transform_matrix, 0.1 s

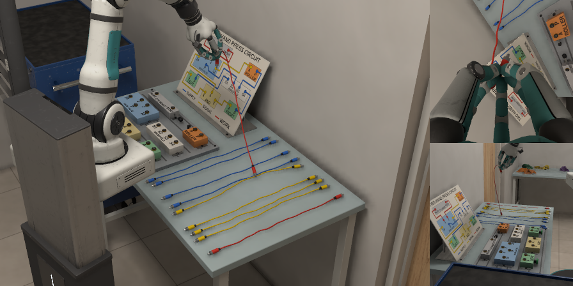R 625 124 403, 42 -20 -89, 23 97 -11, 8, tips 0 -12 147, 11 -3 147, 8 10 147, -6 9 147, -10 -4 147. Base. Camera -755 -1280 1346, 58 59 -55, 71 -70 0
matrix: -0.877 0.234 0.420 0.625 0.163 0.966 -0.199 0.124 -0.452 -0.106 -0.886 0.403; gripper: 0.008; thumb: 0.000 -0.012 0.147; index: 0.011 -0.003 0.147; middle: 0.008 0.010 0.147; ring: -0.006 0.009 0.147; little: -0.010 -0.004 0.147
base: 0.000 0.000 0.000

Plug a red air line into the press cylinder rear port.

matrix: -0.873 0.194 0.448 0.645 0.135 0.978 -0.159 0.180 -0.469 -0.078 -0.880 0.378; gripper: 0.000; thumb: 0.000 -0.011 0.146; index: 0.009 -0.003 0.147; middle: 0.006 0.008 0.146; ring: -0.005 -0.002 0.142; little: -0.003 0.004 0.142
